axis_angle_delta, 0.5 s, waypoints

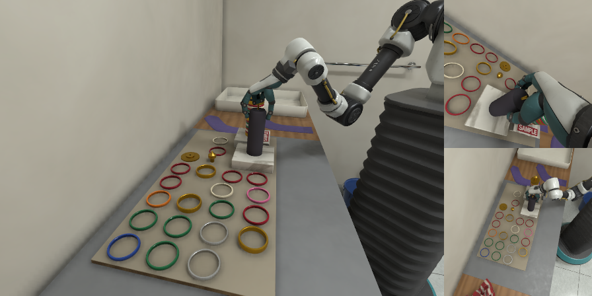R 484 -365 195, 1 0 -100, 62 -78 1, 55, tips 15 10 125, 24 80 126, 6 81 125, -10 42 56, -22 42 51. Base. Camera 982 185 438, -49 -75 -45, -84 54 2

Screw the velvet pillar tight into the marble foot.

position: -0.1 -0.1 0.0; rotation: -0.01 0.00 1.00 38.4; gripper: 6.5; thumb: 0.0 -0.4 0.0; index: 0.0 0.7 0.0; middle: 0.0 0.6 0.0; ring: 0.0 -0.1 0.8; little: 0.0 -0.1 0.6
base: 0.0 0.0 0.0
